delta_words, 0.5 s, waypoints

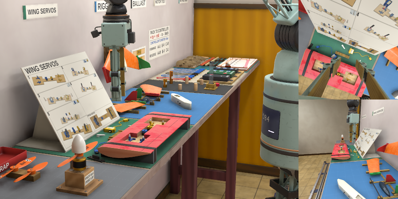R -106 352 1586, 2 100 0, 12 0 99, 65. Base. Camera 504, 0 23 97, 100 0 0

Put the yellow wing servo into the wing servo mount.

R left 31 down 93 away 16 cw 14 tipleft 1 close 23
